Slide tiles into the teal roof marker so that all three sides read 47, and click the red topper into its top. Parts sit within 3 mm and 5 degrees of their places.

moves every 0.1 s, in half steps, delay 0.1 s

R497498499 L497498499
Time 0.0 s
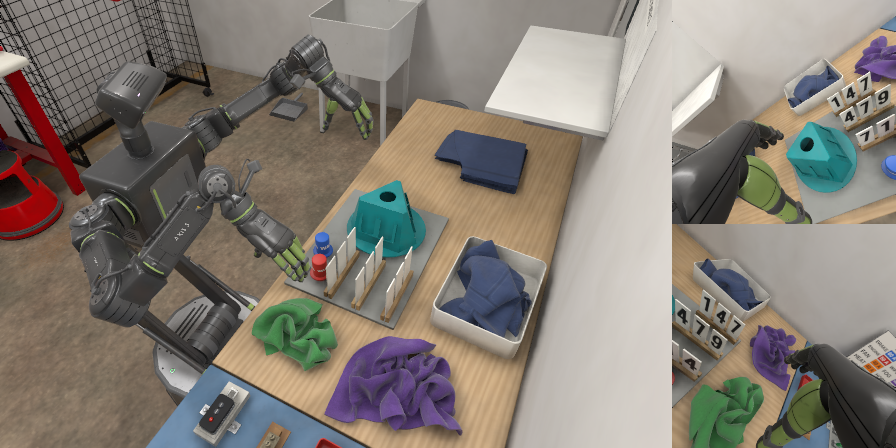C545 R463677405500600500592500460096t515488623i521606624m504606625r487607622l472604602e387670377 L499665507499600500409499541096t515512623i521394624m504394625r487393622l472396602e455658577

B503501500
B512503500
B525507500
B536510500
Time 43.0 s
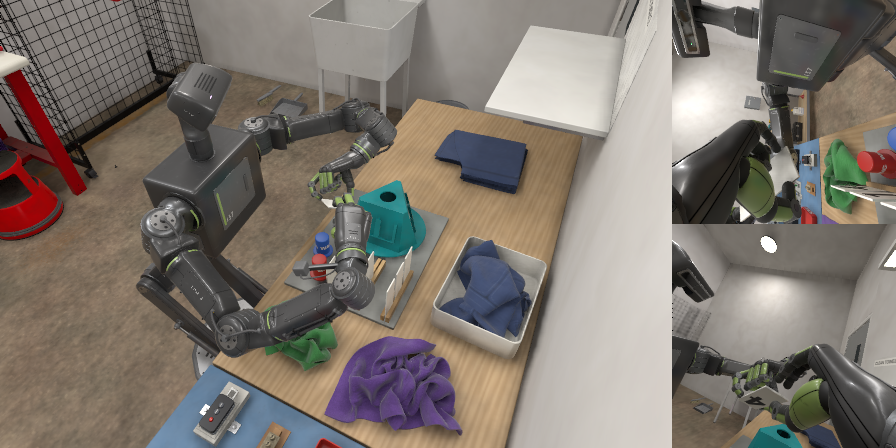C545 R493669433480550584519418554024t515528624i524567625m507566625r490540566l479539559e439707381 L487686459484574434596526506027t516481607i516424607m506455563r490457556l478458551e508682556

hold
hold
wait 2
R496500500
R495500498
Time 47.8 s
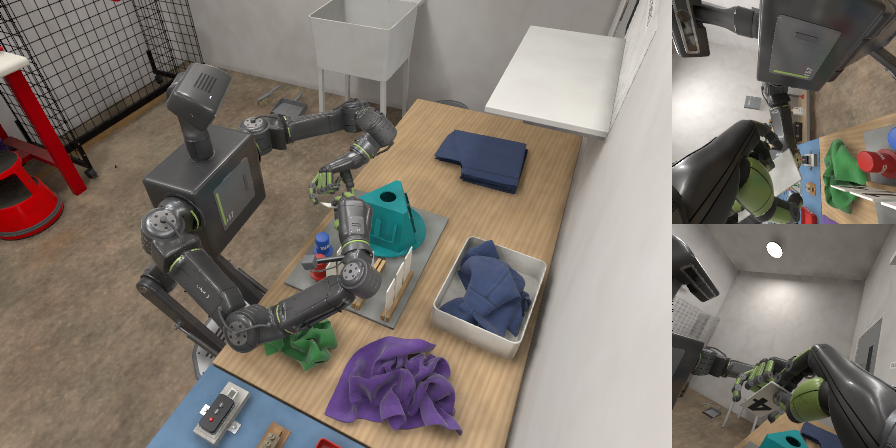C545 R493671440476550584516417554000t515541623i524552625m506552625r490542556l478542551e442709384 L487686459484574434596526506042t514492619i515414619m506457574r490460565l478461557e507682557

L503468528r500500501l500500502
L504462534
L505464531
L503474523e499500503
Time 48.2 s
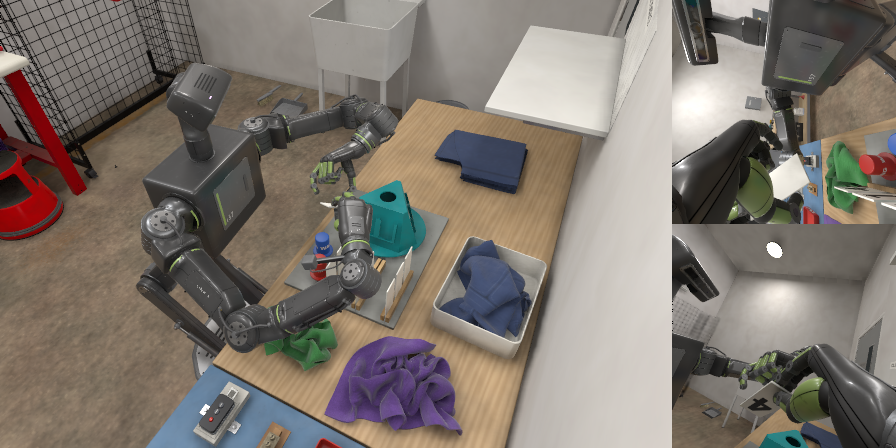C545 R493671440476550583516417554000t515541623i524552625m506552625r490542556l478542551e442709384 L489680465485574434597526506043t516493618i515414619m506457574r490460566l478461559e506680560

L501484511l501500500e501506497
Le502504495
L497498499
hold
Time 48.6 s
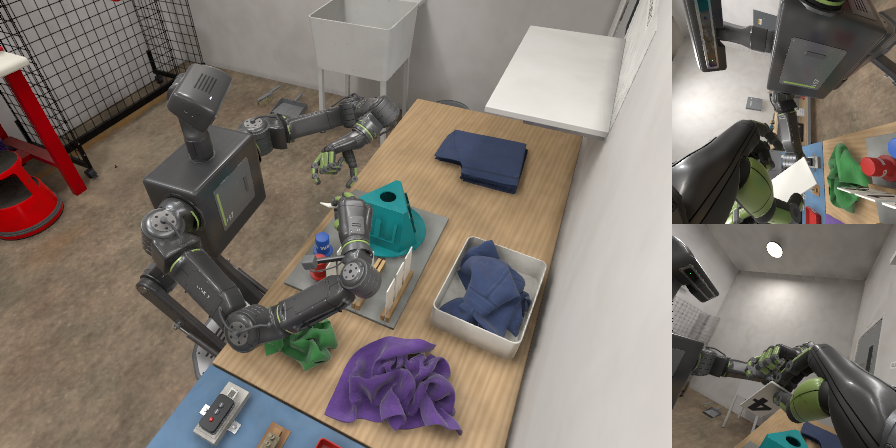C545 R493671440476550583516417554000t515541623i524552625m506552625r490542556l478542551e442709384 L489677467484574434596526506043t516493618i515414619m506457574r490460566l479461559e506681560

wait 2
Lt499500501i500499501m500500501
Lt500504504i501494504m499499512
Lt501511505i505487505m498485535
Lt500516504i507484504m499463547
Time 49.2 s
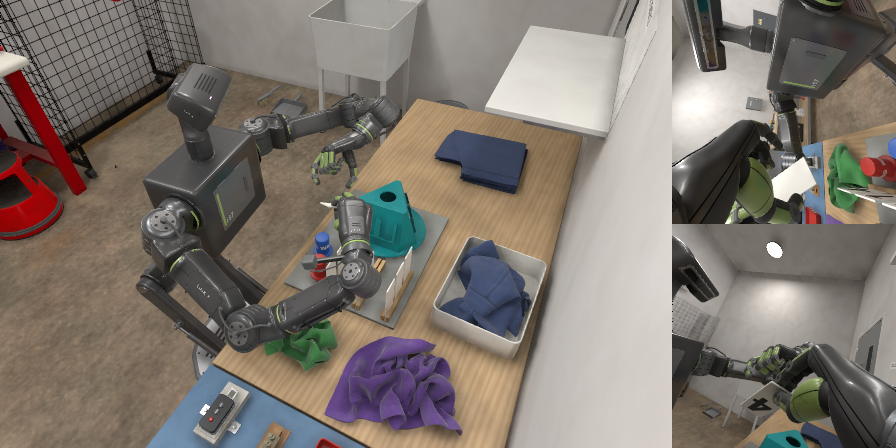C545 R493671440476550583516417554000t515541623i524552625m506552625r490542556l478542551e442709384 L489677467484574434596526506047t515495620i516410622m506457581r490460566l479461559e506681560

Lt499514501i506490502m501442538
Lt502508500i504496500m502456519
Lt500504500i502498500m501471503
Li501497499m500488499
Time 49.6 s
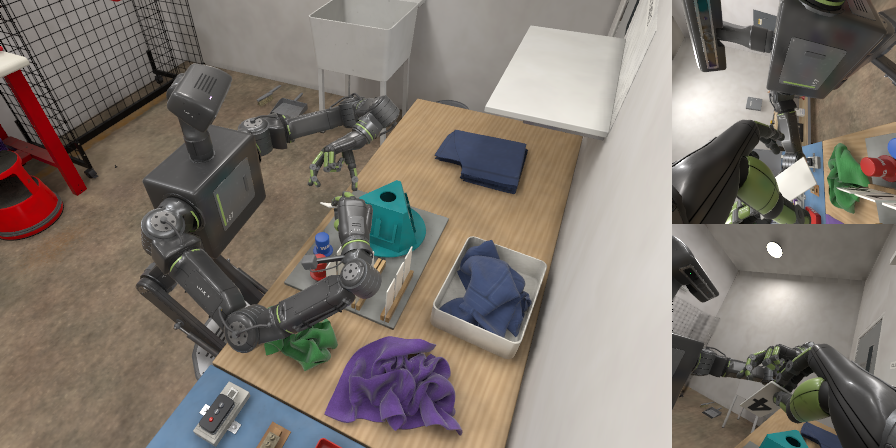C545 R493671440476550583516417554000t515541623i524552625m506552625r490542556l478542551e442709384 L489677467484574434596526506096t516511623i523397625m506403626r490460566l479461559e506681560

hold
hold
R496496502499500498500 Lt500499500i500501500m500501500
R494486501491500491500 Lt500489501i500516501m500512500
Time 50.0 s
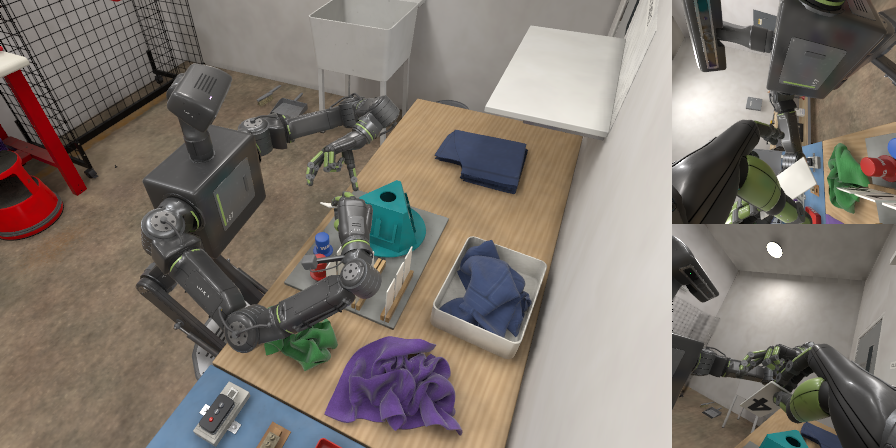C545 R493671440476550583516417554000t515541623i524552625m506552625r490542556l478542551e442709384 L489677467484574434596526506096t515512623i523394624m506394625r490460566l479461559e506681560

R491472500484500481500 L496496502t500484501
R487456500478498466500 L496482506498500501500t500485501i500514501m500512500
R483444502477498449500e512432494 L496464513496498500500t499487500i500512500m500512500
R479438502479496437500 L495440521493498499500t499487500i500512500m500512500e499492503
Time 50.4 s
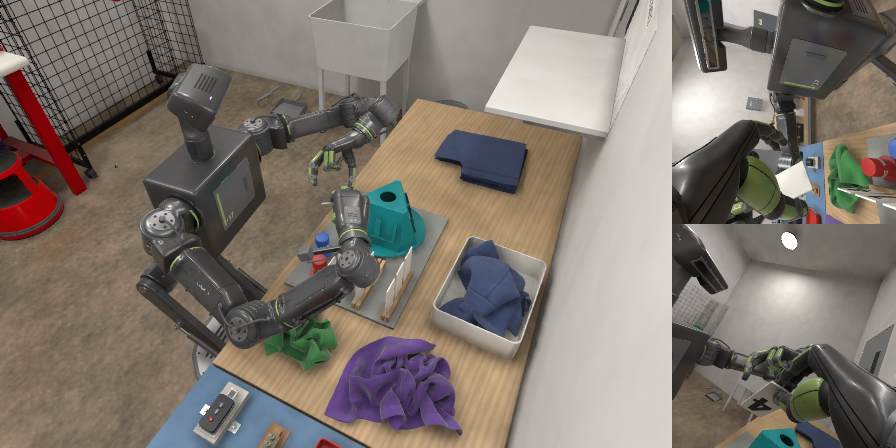C545 R492665440487563576501423564000t515541623i524552625m506552625r490542556l478542551e444699383 L489675468484573434596526506072t516496624i523411625m506408625r490460566l479461559e506680561

R478438500485492431500 L493418526490496498500t500487500i500511500m500512500e502492495
R479442497498488429500 L492406529488496499500t500488500i500512500m500512500e503490487
R480448497507486429500 L493400530487496500500t500490500i500512500m500512500e504490482
R480452497518484433500 L492398533487496500500t500491500i500507500m500512500e504480478
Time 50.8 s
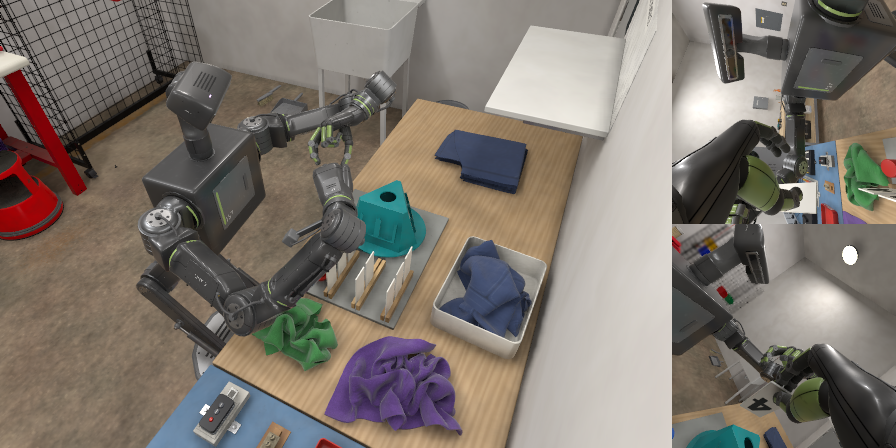C545 R489653439517567572460438567000t515541623i524552625m506552625r490542556l478542551e446690384 L489658473487568428596525507043t515482624i523426626m506423625r490460566l479461559e507678559

R482452496527482435500 L491396531488496499500t500492500i500505500m500505500e503472476
R486460494535478440500 L491398531489496501500t500497500i500503500m500505500e501464475
R487460496541476443500 L491398531487496500500t500501500i500501500m500501500
R489466496546474450500 L492400533487496500500t501496499i500503499m500504499r500500499
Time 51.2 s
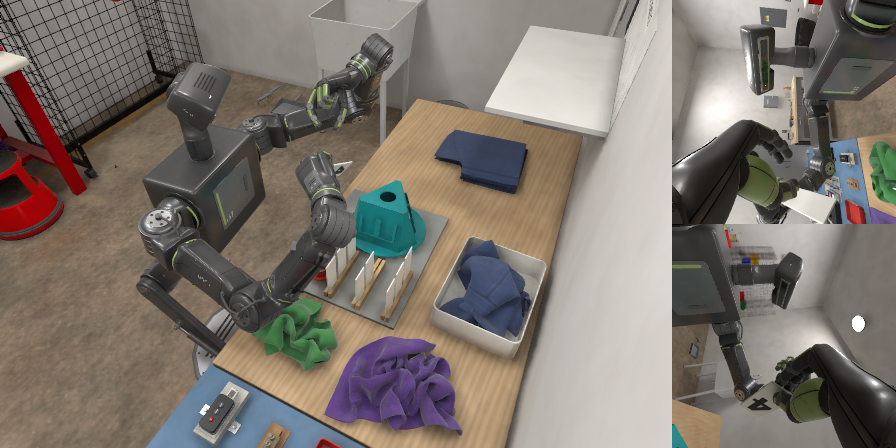C545 R487643439531538587426452547000t515541623i524552625m506552625r490542556l478542551e450694389 L488635480489561422596526507027t515474625i523433626m506432625r490460566l479461559e507670555

R490464498551474454500 L492398533488496499500t500499500i500501500m501500500r499500500
R493466499554472461500 L492398529488496499500t501494499i500503499m500503499r500500499e484436490
R493468499558470468500 L490406516487496500500t501491498i500505499m500504499r500500497l500500498
R494470501557468476500e529518566 L488434486486496498500t500501500i500499500m500500501r500500501l500500501e494466467
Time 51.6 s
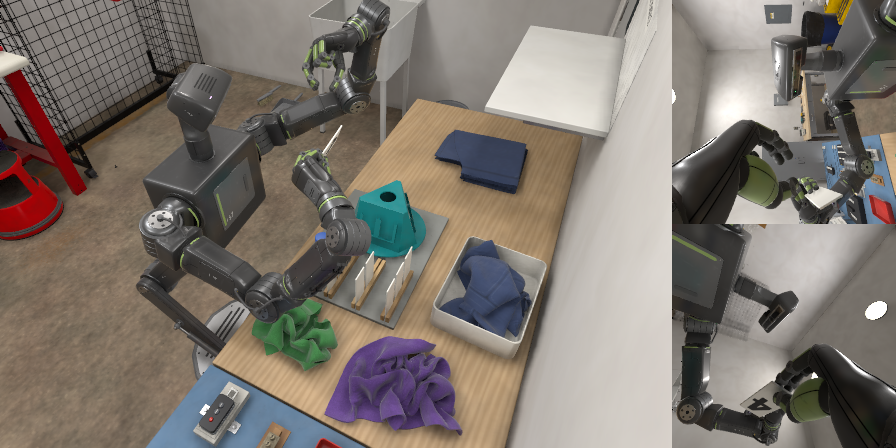C545 R485634438518493598407467515000t515541623i524552625m506552625r490542556l478542551e457699401 L487613486492554416596526508022t515471624i523435625m506434625r490460565l479461559e503657552

R495474503554470482500e520512548 L491468455487496497500t499503501m500499501r500500501l500500501e504492455
R496478500541476488500e509506527 L493498438491496500500e510510466
R496484497529484495500e506500512 L492516439494498501500m500499500
R496492500514492497500 L493520450496498500500
